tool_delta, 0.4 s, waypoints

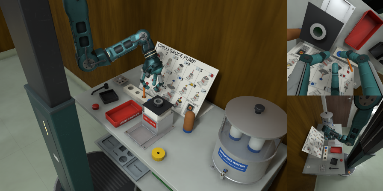R 48 710 965, 1 100 -1, -68 2 73, 31, tips 0 -24 153, 21 12 152, -21 12 152. Base. Camera 907, 0 62 78, 100 -1 0

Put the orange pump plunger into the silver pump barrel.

R446616516499499450501t500500500i501500500m500500500 B500500500
